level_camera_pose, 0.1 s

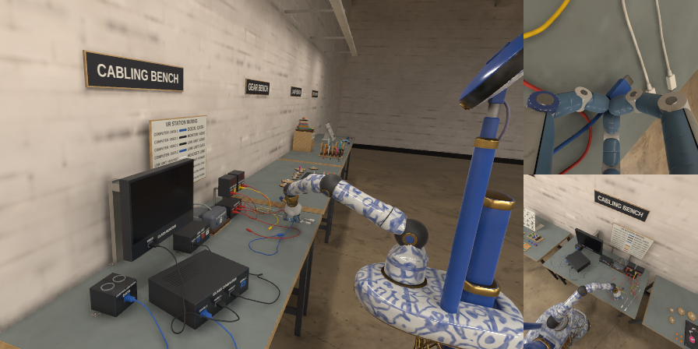R 219 666 1650, 20 84 51, 96 -27 8, 2, tips 0 -10 132, 6 3 130, -8 6 132. Base. Camera 702, 1 24 97, 100 -6 0
R555667662520584551596473508002t500500500i500500500m500500500 B500500500

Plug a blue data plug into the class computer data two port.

R555667662520584551596473508000t500503498i499499500m505497497
